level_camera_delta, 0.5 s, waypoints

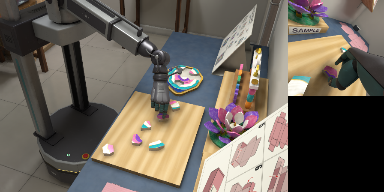R 86 823 934, 0 100 -1, 0 -1 -100, 22, tips 15 19 122, 15 76 123, 6 36 87, -9 32 78, -18 32 70. Base. Camera 1682, 0 62 79, 100 0 0

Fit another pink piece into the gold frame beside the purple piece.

R500519500500500500499t500500500i500498500m499500500r500500499l500501500 B500500500
